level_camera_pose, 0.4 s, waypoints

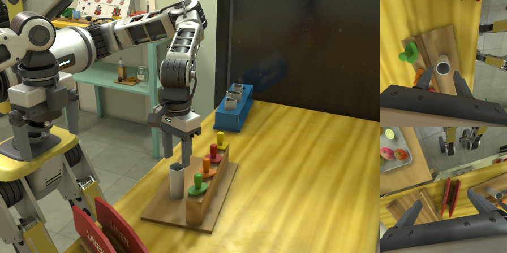R -265 386 711, 0 100 0, 50 0 87, 110. L -32 515 865, 0 100 1, -71 -1 70, 49. Base. Camera 1497, 0 45 89, 100 0 0
R434597428500600500550500587110 L492629466500600501429499570049 B500500500

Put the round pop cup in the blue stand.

L492638466500600500429500571049
